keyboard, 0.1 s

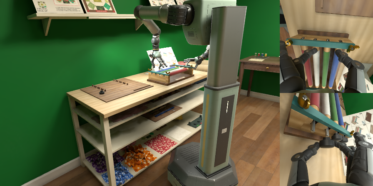R 514 417 1929, -86 50 -13, -49 -71 51, 34, tips 0 -26 144, 23 79 145, 0 26 146, -23 78 145. L 141 347 1669, 3 100 -3, -67 4 74, 50, tips 0 35 145, 23 -102 129, 0 -33 147, -23 -101 131. Base. Camera 503, -2 34 94, 100 5 0

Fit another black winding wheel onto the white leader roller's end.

R> a3 f3 w1 x15
